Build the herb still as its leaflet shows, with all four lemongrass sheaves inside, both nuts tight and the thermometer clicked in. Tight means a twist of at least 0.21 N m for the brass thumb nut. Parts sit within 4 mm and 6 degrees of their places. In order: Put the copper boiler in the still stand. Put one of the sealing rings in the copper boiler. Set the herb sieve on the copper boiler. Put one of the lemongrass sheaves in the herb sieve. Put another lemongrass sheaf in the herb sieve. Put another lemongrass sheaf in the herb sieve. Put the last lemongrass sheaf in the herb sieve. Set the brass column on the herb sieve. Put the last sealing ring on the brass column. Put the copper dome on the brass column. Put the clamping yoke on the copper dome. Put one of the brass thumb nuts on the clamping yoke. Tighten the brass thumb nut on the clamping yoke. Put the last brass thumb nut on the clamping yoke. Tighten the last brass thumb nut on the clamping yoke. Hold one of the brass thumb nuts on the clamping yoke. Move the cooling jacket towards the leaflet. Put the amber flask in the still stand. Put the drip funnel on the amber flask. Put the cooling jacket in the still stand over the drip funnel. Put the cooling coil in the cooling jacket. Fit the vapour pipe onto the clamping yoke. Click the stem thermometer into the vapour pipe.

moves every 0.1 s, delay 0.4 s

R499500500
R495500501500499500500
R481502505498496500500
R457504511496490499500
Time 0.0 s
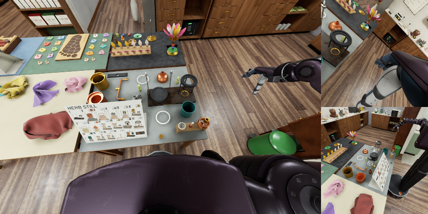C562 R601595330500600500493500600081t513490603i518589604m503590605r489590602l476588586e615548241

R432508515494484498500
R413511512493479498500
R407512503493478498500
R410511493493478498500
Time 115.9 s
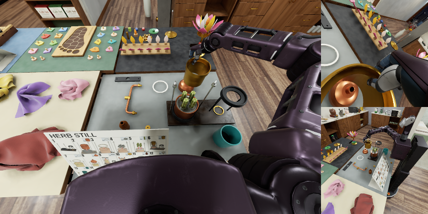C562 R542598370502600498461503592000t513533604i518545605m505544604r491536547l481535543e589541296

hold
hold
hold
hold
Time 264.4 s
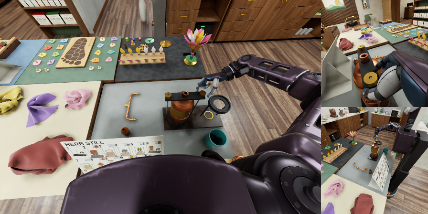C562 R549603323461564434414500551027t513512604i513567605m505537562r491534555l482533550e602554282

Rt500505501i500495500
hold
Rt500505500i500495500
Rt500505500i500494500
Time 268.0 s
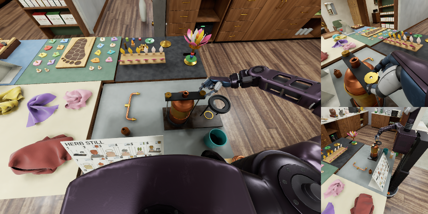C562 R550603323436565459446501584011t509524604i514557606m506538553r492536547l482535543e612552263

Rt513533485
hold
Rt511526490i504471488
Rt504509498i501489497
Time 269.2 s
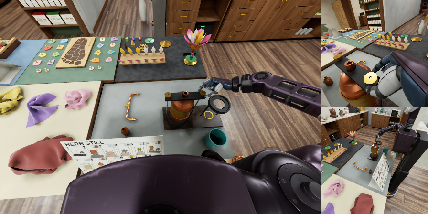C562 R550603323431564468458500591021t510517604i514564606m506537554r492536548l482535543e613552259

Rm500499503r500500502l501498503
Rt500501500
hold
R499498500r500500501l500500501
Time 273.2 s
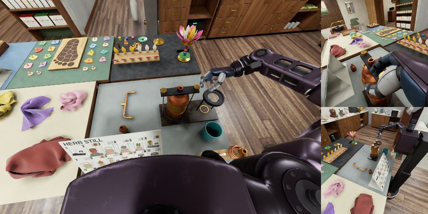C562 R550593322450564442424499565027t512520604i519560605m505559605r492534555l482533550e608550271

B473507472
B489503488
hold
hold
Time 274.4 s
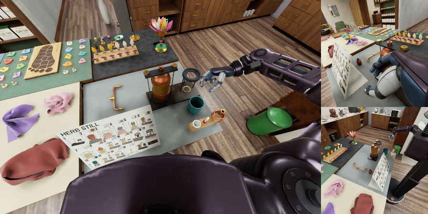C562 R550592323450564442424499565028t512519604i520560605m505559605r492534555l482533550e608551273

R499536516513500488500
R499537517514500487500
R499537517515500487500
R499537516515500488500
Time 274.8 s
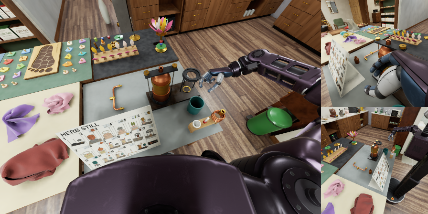C562 R550599326454572447424499565028t512519604i520560605m505559605r492534555l482533550e607552275

R499537516515501488500e494506509
R499537517515501487500e493505510
R499537517514500487500e492508510
R499539516514500487500e491509511
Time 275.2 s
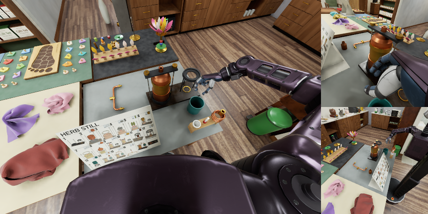C562 R550613333467586461424500564028t512519604i519560605m505559605r492534555l482533550e605554277

R498539516515500488500e489508514
R499537516514501488500e488511513
R499535513512501490500e488512512
R499531508509500493500
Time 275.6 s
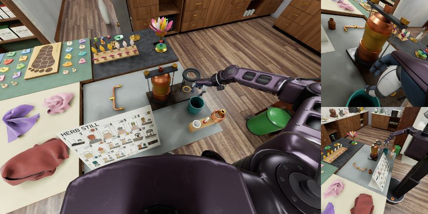C562 R551630341483596479424501565028t512519604i519560605m505559605r492534555l482533550e602557282

R499519504505500496500
R499506501
hold
hold
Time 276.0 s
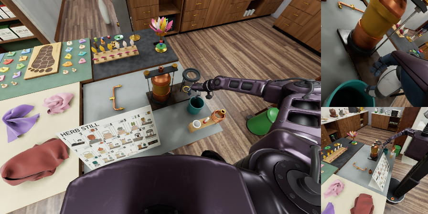C562 R551645347498600497424500565028t512519604i519560605m505559605r492534555l482533550e597561288

R499508498
R499516498500500499500
R499516498
R499510499
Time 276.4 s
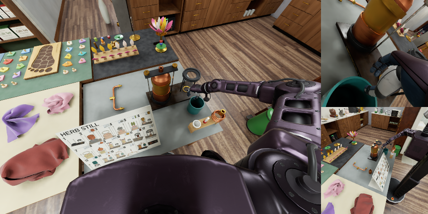C562 R551648348500600500424500565028t512519604i519560605m505559605r492534555l482533550e595563289

R499505499
hold
hold
R499499499
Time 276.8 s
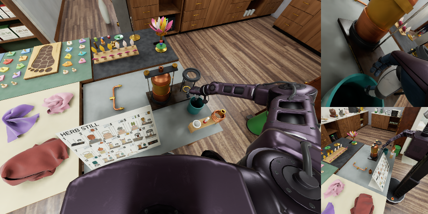C562 R551654348501600500424501565028t512519604i519560605m505559605r492534555l482533550e593568289

R499500499
R499506499
R499513499500500501500
R499514500
R499510499
R499505499
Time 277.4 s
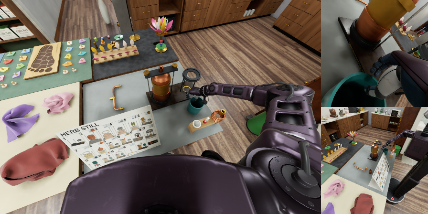C562 R551655348501600500424501565028t512519604i519560605m505559605r492534555l482533550e593569289

hold
hold
Rt501504500i500496500m500496500
hold
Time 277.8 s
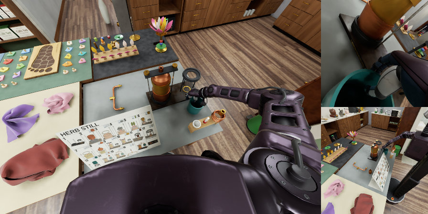C562 R551660348500600500424500565028t512519604i519560605m505559605r492534555l482533550e592573289

Rt500504500i500495500m500496500
Rt500503500i500495500m500496500
Rt500503500i500495500m500496500
Ri500495500m500496500
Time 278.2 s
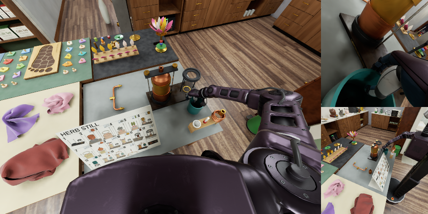C562 R551660348500600500424500565023t513521604i520557605m505556605r492534555l482533550e592574289

Rt500503500i500495500m500496500
Rt500503500i500495500m500496500
Rt500503500i500495500m500495500
Rt500503500i500495500m500495500
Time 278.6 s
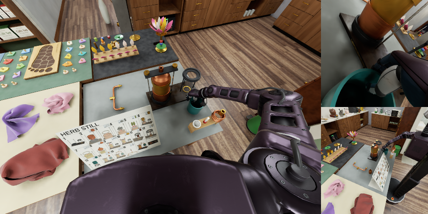C562 R551660348500600500424500565014t513525604i520551605m505552605r492534555l482533550e592574289

Rt500503500i500495500m500495500
Rt500504501i500499500m500499500
Rt500504500i500499499m500501499
Rt500505500i500500499
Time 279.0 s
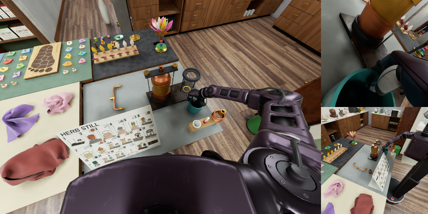C562 R551660348500600500424500565006t513528604i520546606m505547605r492534555l482533550e592574289

Rt500506498i499494498m500496499
Rt502519492i497487495m499490496r500500499l501500498
Rt504531483i494481491m498485492r500500498
Rt505535479i493481490m498485491r500500498
Rr500500498l500500498
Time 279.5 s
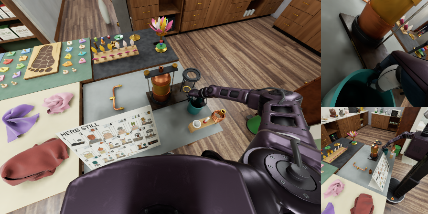C562 R551660348500600500424500565001t513531605i520544606m505546605r492534555l482533550e592574289

Rr500500498
Rt505533480i493481490r500500498l500500498
Rr500500498l501501498
hold
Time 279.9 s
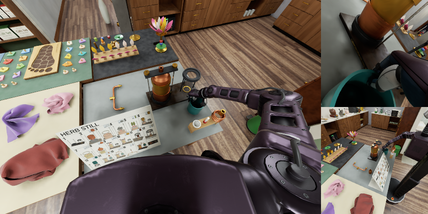C562 R551661348500600500424500565000t513533604i521542605m506543604r492534553l483533548e592574289

Rr500500498l500500498
R499499500
R499496500
R499490500r499501499l500501499
R499477499
R499469499e509472502
R499476499e506479502
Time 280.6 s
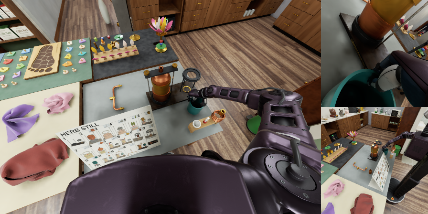C562 R551660348500600500424500565000t513533604i520542606m506543604r492534549l482533544e592573289

R499489499t506534479r500501499l500501499e502491501
Re501499499
R499498500
R499498499
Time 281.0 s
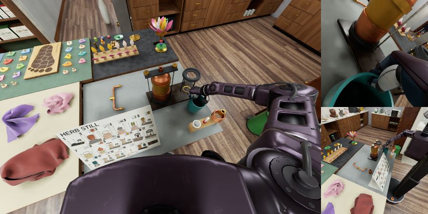C562 R551651348500600500424500565000t513532604i520541605m506543604r491535548l482534543e594565289

hold
R498499498500501499500
R492499495499502498500
R485498492499502498500
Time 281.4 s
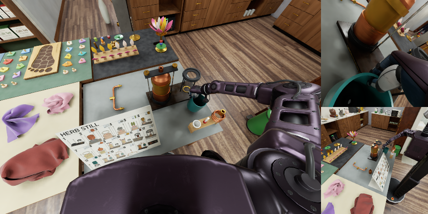C562 R551651348500600500424500565000t513532604i520541605m506543604r491536547l482535542e595565289

R482498490499503498500e492484512
R481499489499503498500e493489509
R480499487498503499500e498501502
R474500483497504498500
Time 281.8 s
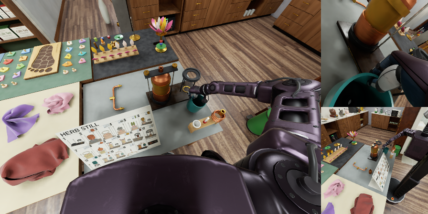C562 R549651347501600499425501566000t513532604i520541605m506543604r491536547l482535542e594563290

R464500477497506496500
R456499474497508495500
R451499472498509496500
R451499472498509496500
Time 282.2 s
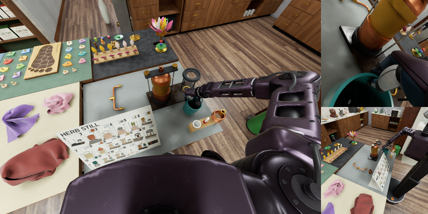C562 R540651341503600496429505570000t513532604i520541605m506543604r491536547l482535542e592562292

R454500473497508496500
R461503477497507496500
R470508482498505497500
R482509489t507534479m498485490e485511505
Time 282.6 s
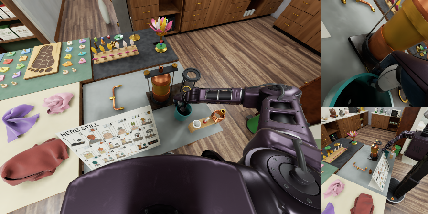C562 R521651330508599493438511578000t513532604i520541605m506543604r491536547l482535542e588574293

R492505495499501499500e493503503
Re498500501
hold
hold
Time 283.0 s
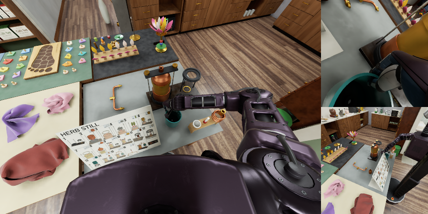C562 R510654323511599489444515582000t513532604i520541605m506543604r491536547l482535542e580580295

R501503500498500501500
R502507501497500502500
R501509500497500502500
R500509499
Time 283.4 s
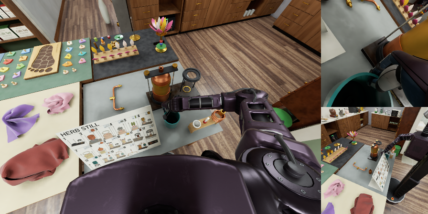C562 R509655322512599489445516582000t513532604i520541605m505543604r491536547l482535542e578582296

R499509499
R498508499
R499504499
hold
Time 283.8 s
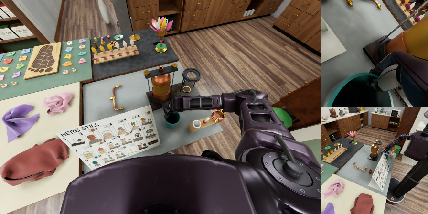C562 R509658323509599485444517581000t513532604i520541605m505543604r491536547l482535542e578582295

R500500499
hold
R499501499t505527487i495485493m500489494
Rt502510497i498495498m500496498
